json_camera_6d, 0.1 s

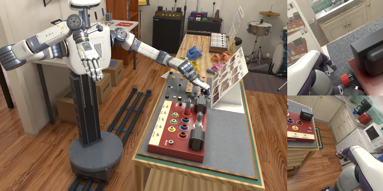R -223 -103 1044, -2 86 51, 58 43 -70, 96, tips 15 -12 123, 21 106 124, 4 106 125, -13 107 122, -28 104 102. L 348 33 1369, 4 97 25, -95 -4 30, 25, tips 15 -19 124, 15 -75 125, 6 -44 74, -10 -40 66, -22 -39 60. Base. Camera 788, 2 -86 -51
{"right": {"position": [-0.223, -0.103, 1.044], "rotation": [0.817, -0.285, 0.502, 0.577, 0.428, -0.696], "gripper": 0.096, "thumb": [0.015, -0.012, 0.123], "index": [0.021, 0.106, 0.124], "middle": [0.004, 0.106, 0.125], "ring": [-0.013, 0.107, 0.122], "little": [-0.028, 0.104, 0.102]}, "left": {"position": [0.348, 0.033, 1.369], "rotation": [-0.304, 0.248, -0.920, -0.952, -0.039, 0.304], "gripper": 0.025, "thumb": [0.015, -0.019, 0.124], "index": [0.015, -0.075, 0.125], "middle": [0.006, -0.044, 0.074], "ring": [-0.010, -0.040, 0.066], "little": [-0.022, -0.039, 0.060]}, "base": [0.000, 0.000, 0.000]}

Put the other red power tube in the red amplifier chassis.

{"right": {"position": [-0.223, -0.103, 1.044], "rotation": [0.817, -0.285, 0.502, 0.577, 0.428, -0.696], "gripper": 0.096, "thumb": [0.015, -0.012, 0.123], "index": [0.021, 0.106, 0.124], "middle": [0.004, 0.106, 0.125], "ring": [-0.013, 0.107, 0.122], "little": [-0.028, 0.104, 0.102]}, "left": {"position": [0.348, 0.044, 1.374], "rotation": [-0.292, 0.254, -0.922, -0.956, -0.035, 0.293], "gripper": 0.025, "thumb": [0.015, -0.018, 0.124], "index": [0.015, -0.075, 0.125], "middle": [0.006, -0.044, 0.073], "ring": [-0.010, -0.040, 0.066], "little": [-0.022, -0.040, 0.059]}, "base": [0.000, 0.000, 0.000]}
